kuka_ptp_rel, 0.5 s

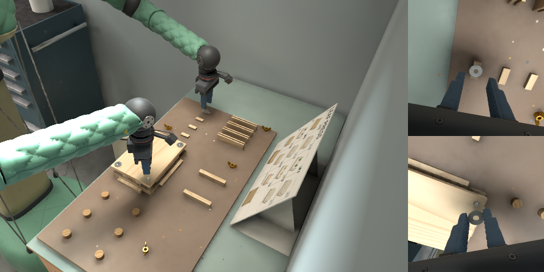R joints 61 22 -88 94 62 -83 38, 714 53 127, 0 0 -100, 57 -82 0, 23. L joints 14 50 -25 97 50 -88 22, 672 496 69, 0 0 -100, 0 -100 0, 34. Torso joints 933. Base. Camera 1178 -439 888, -35 64 -69, 86 51 3

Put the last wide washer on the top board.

R: PTP_REL {A1 -2.41, A2 -1.05, A3 -0.83, A4 -3.59, A5 -1.91, A6 2.51, A7 -1.55}
R: GRIP(17.2)
L: PTP_REL {A1 -0.38, A2 -1.60, A3 -1.13, A4 -3.25, A5 -1.60, A6 2.77, A7 -1.29}
